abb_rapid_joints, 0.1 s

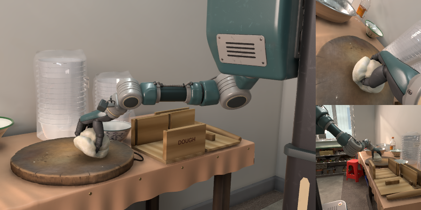R joints 39 20 -65 90 9 -58 52, 582 54 71, 16 7 -99, 95 27 17, 36, tips 17 15 125, 20 66 124, 4 66 125, -12 81 122, -28 78 109. Torso joints 696. Base. Camera -353 757 446, 66 -72 -21, -73 -68 2
MoveAbsJ [39.4,20.2,-64.7,90.0,9.2,-57.9,52.2], vmax, fine, tool0;
g_MoveTo 36.0;
Set_thumb [17.1,15.0,124.8];
Set_index [20.2,65.8,124.0];
Set_middle [3.6,66.3,125.5];
Set_ring [-11.7,80.5,121.5];
Set_little [-27.9,77.9,108.9];
Set_torso [696.2];
Set_base [0.0,0.0,0.0];

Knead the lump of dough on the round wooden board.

MoveAbsJ [38.1,17.8,-60.8,87.3,8.5,-58.5,58.0], vmax, fine, tool0;
g_MoveTo 23.2;
Set_thumb [16.1,32.0,121.8];
Set_index [20.2,54.8,123.0];
Set_middle [4.6,53.3,123.5];
Set_ring [-12.7,78.5,121.6];
Set_little [-27.1,76.5,109.0];
Set_base [-0.1,-0.1,0.0];
